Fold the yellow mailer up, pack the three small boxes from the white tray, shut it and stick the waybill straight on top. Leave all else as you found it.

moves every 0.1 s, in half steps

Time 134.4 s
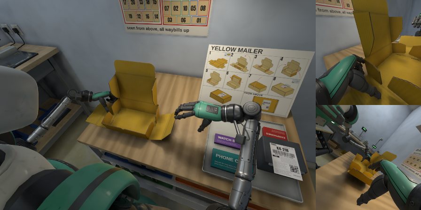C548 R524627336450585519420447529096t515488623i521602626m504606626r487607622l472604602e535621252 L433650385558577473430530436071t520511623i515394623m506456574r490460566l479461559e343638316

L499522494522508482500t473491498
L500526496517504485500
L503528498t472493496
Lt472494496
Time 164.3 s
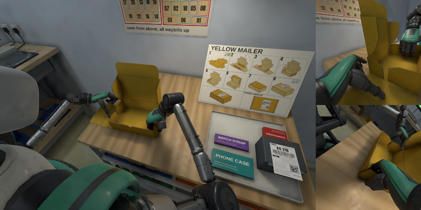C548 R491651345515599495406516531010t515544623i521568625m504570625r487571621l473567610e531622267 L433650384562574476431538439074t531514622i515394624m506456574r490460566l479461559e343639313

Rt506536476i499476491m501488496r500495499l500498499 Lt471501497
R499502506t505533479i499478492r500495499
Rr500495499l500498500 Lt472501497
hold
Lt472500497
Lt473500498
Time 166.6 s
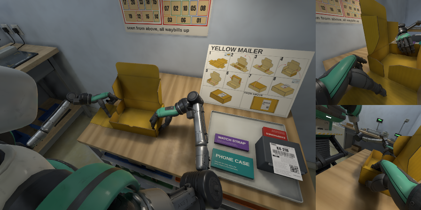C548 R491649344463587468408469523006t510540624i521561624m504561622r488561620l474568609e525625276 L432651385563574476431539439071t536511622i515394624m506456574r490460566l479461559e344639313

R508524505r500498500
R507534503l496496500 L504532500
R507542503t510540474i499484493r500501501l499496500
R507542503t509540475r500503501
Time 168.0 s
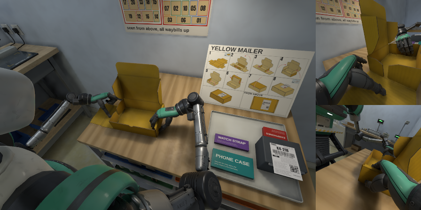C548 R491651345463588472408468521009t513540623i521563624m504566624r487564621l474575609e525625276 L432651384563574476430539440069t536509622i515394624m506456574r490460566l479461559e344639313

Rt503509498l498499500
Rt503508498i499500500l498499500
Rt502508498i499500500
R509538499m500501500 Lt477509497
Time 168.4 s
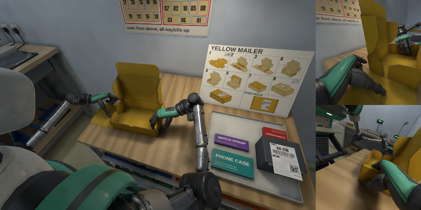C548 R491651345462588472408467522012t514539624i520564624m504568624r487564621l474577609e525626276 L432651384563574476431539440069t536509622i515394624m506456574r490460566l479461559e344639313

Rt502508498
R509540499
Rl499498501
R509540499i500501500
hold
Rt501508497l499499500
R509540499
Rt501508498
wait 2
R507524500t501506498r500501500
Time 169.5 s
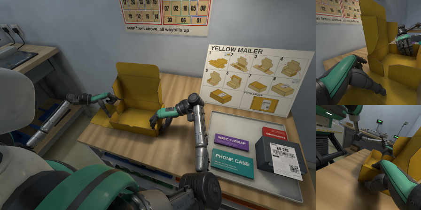C548 R491651345461588473408467522013t515538624i520565625m504568624r487564621l473580608e525626276 L432651385563574476431540440069t536509623i515394624m506456574r490460566l479461559e344639313

R507510503476508508500t500499499i500501500r500502501l499495501
R506502506t501491500i500503501m500500501r500504501l500492501
R504498507484508505500t501488500r500505500l500491501e507490503 Lt478508497
R504500507495508492500t501489500i501501500l499492500e519482493 L505534497t475507497
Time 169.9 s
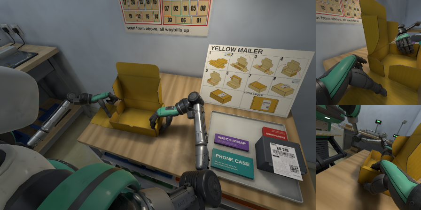C548 R491649345460586468409467525023t515531624i521569626m504569625r487568622l474574609e525625277 L432651385563574476430539440071t537511622i515394624m506456574r490460566l479461559e344639313

R503504505503508479500t500494500e523484484
R499506503511506472500l499496500 Lt474505498
R497508502513506468500i500499500 Lt475504498
R496508500515504467500m500499500l500501500 Lt478504498
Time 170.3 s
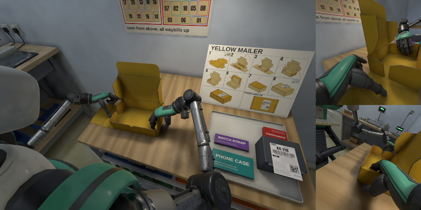C548 R492650346477594476405483526029t515525624i521569625m504569625r487569621l472569609e529622273 L433651385562574476430538439072t537512622i515394624m506456574r490460566l479461559e344639313

R497510502515504467500i500499500
R497510502517504466500
R496508500517504466500i499499500l500501500
R496506500517502466500m500498499
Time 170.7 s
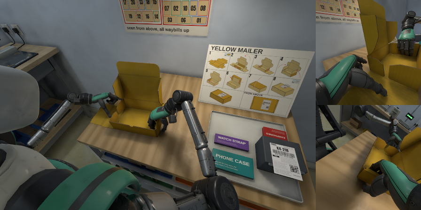C548 R492651346500599488404504528029t515525624i521569625m504569626r487569621l473570609e532621270 L433651385562574476430539439071t538511621i515394624m506456574r490460566l479461559e344639313

R494506501514502470500
R497504502510502482500 L502534496
Rm500499500
hold
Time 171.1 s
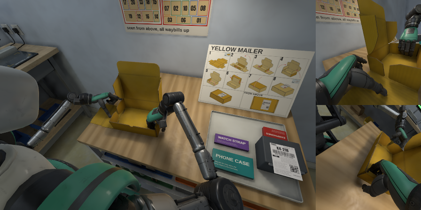C548 R491652346515599496406515530028t515525624i520568625m504568625r487569621l473571609e533620268 L432651385562574476430539440071t539511621i515394624m506456574r490460566l479461559e344639313

Rt500503500i501497500m500500501r500498500l500497500
Rt500505500i501495500m500501500r500496500l500495500
Ri500495500l500495500
Rt500504500i500501500r500496500l500495500
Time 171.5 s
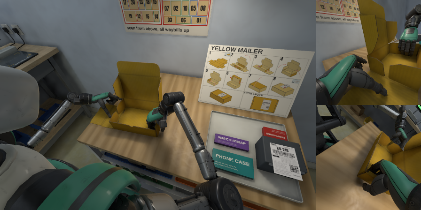C548 R491652346514599496406515530022t515529624i521565626m504569625r487566621l473566609e533620268 L432652385562574475430538439071t539511621i515394624m506456574r490460566l479461559e344639313

Rt500504500r500496500l500495500
Rt500504500r500496500l500495500
Rt500504500r500501500l500495500
R501502502499500498500t500504500l500495500
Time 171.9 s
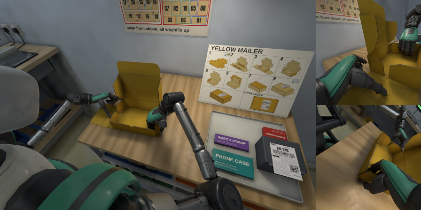C548 R491652346514599495406515529019t515534624i521568626m504569625r487564622l472561609e533620268 L432652385562574475430538439071t539511621i515394624m506456574r490460566l479461559e344639313

Rt500504500l500499500
Rt500504500
Rt500504500l500501500
Rt499504500
Rt499502500
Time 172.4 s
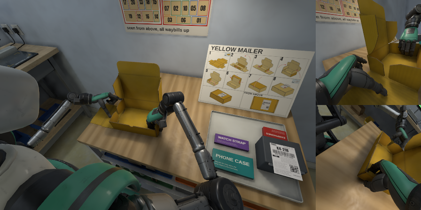C548 R491652346515599495406516529015t515538625i521568626m504569625r487566621l472561610e533620268 L432652385562574475430538439071t539511621i515394624m506456574r490460566l479461559e344639313

Rt501515494i499491498m500496499r500498500l500503499
Rt504530484i499482494m500491497r501496499
Rt506540474i499477491m500488496r501494498
R496502505t506536476r501495498l501500500
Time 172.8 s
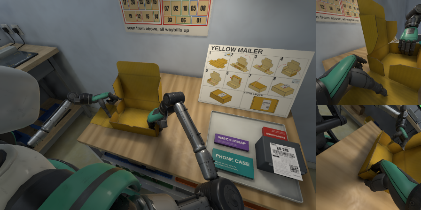C548 R492652346515599495406516530004t515544623i521562624m504564624r488564621l472564609e533620268 L433652385562574475430538440071t538511621i515394624m506456574r490460566l479461559e344639314

Rt506536477i499479491l501498500
hold
Rr500496499
Ri501480492l500499500
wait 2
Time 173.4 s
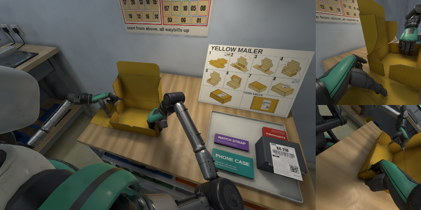C548 R492652346515599495406516529004t516544623i522562624m504563623r488563621l473562609e533620268 L433652385562574475430538440071t539511621i515394624m506456574r490460566l479461559e344639314

R498496504492498514500
R499490503486498527500
R500490504483498534500
R500492504482498535500
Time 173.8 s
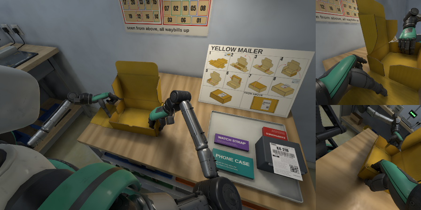C548 R492650346500599488404503527003t516544622i522562625m504563623r488563621l473563609e532620269 L433652385562574475430538439071t539511621i515394624m506456574r490460566l479461559e344639314

R500494504482498535500
R500496504482498535500t505535478i498479491r500496499l500498500
R502498503480498536500
R503498505478500537500
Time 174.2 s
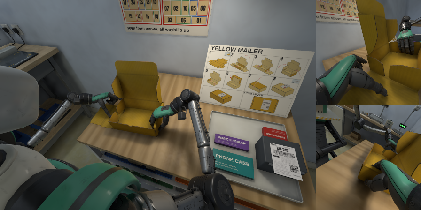C548 R492650345478595477404484524003t513542623i522561625m504561623r488561620l474563609e530622273 L432652385562574475430538439071t539511621i515394624m506456574r490460566l479461559e344639313

R506500506478502537500t508538476i498481492m501496499r500499500
R507500507478504537500t510541474i498483493m501499500r500498500l498498500 Lt476505499
R507502507480506529500t512543473i498485493
R506504506t514544472m500501500r500498500l497497500
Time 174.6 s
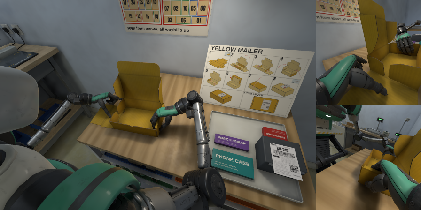C548 R491650345463587468407469522006t509537624i520558624m505559623r488558620l474564609e526623277 L432652385562574476430539439070t539510622i515394624m506456574r490460566l479461559e344639313

R506512506t515545472i500487494m500497498r500498500l497497500
R506522506l497498500 Lt476506498
R505532504t515545472r500501500l497499500
R505540504t511543474i500483492r500503501l500498500 Lt476507498
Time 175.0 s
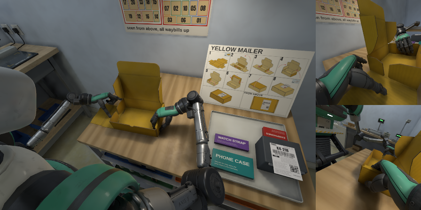C548 R492650345464588469407469520005t511538624i521559624m505558622r488557620l472565609e526623278 L432651385563574476430539440069t538509622i515394624m506456574r490460566l479461559e344639313

R505540504
Rr500499500l500496499
Lt477509497
hold
Rt508539477i497484493m500499500r500501500l498498500
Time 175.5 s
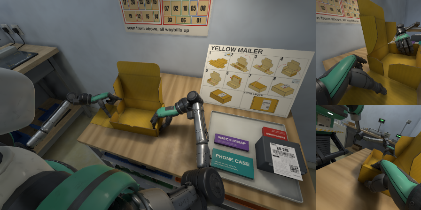C548 R492651346464589471407469519005t513539624i523559624m505558622r488557620l474565609e526623278 L432651385563574476430539440069t538509622i515394624m506456574r490460566l479461559e344639313

Rt506533483i497488495m500501500r500502501 Lt477510497
R504538502t505525488i497492497m500503501l498499500
Rt504519493i498496499m500504502l498499500
R506538501t504516494i499497499m500504502r500501500l498499500 Lt477511497
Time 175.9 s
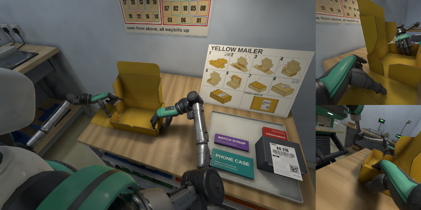C548 R492651346464589471407469519007t513538624i520560624m505562623r488559621l474566609e526623278 L432651385563574476430539440069t538509622i515394624m506456574r490460566l479461559e344639313

Rt504514495i500498499m500503501l498500500
Rt503512497i500499500m500503501r500501500
Rt503511497i501500500 Lt474511496
Rt503510497l499500501 Lt473511496
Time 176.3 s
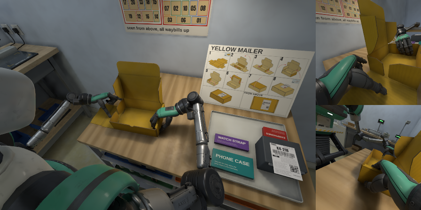C548 R492651346463588471407468520011t513537624i521561624m505565625r488560621l474568609e526623278 L432651385563574476431539440069t538509623i515394624m506456574r490460566l479461559e344639313

hold
Rt502510497i499500500
R506538501l499499500
Rt502510498 Lt474510496
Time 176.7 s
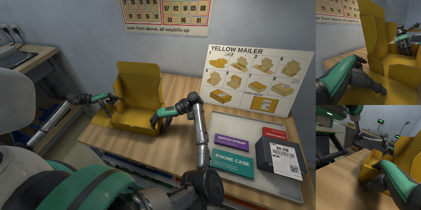C548 R491651346463588471408468520011t514536624i520561624m505565625r488561621l474571609e526623277 L432651385563574476431539440069t538509623i515394624m506456574r490460566l479461559e344639313

R507540500m500501500 Lt474509497
Rt502510498i500501500l499500500
hold
Rl499500500 Lt474508497
Rt501510497l499500500
Lt479509497
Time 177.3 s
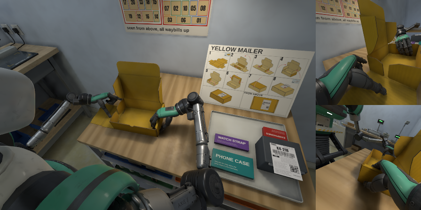C548 R491651346463588471408467520013t515536625i520562624m505566625r488561621l473573609e526624277 L432651385563574476431539440069t537509623i515394624m506456574r490460566l479461559e344639313

Lt478509497
Rl499499500
R507532500t501509497 Lt477509497
R507516500t501502498i501502500m500501500r500503500 Lt476509497
